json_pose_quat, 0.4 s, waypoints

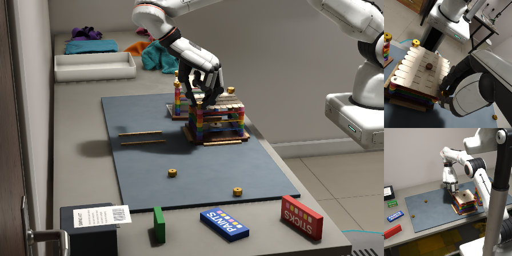R 622 34 139, 0 -2 -100, -98 21 0, 11, tips 21 49 177, 34 81 178, 9 81 178, -14 61 80, -31 60 72. Base. Camera 981 1705 711, -18 -92 -36, -98 20 0
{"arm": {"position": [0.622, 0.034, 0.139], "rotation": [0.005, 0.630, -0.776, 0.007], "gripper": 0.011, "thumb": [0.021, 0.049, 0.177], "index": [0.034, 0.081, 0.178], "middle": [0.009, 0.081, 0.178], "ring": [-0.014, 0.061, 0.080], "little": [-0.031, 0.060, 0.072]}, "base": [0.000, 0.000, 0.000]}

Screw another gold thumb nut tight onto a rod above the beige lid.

{"arm": {"position": [0.622, 0.034, 0.138], "rotation": [0.001, 0.444, -0.896, 0.000], "gripper": 0.000, "thumb": [0.023, 0.066, 0.171], "index": [0.032, 0.071, 0.175], "middle": [0.008, 0.074, 0.174], "ring": [-0.014, 0.061, 0.079], "little": [-0.030, 0.059, 0.072]}, "base": [0.000, 0.000, -0.001]}
